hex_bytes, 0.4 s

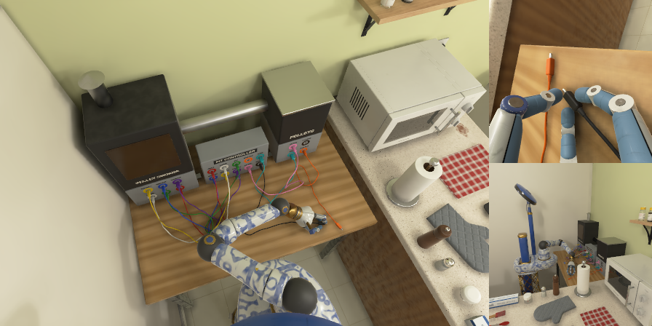R 319 1319 441, 77 64 -5, -64 77 4, 20, tips 0 -20 146, 17 6 145, -16 5 146. Base. Camera 1335, -1 87 49, 100 1 0

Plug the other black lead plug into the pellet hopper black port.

800800800800800800FFF8008428006DC75577992C75F76C800800800
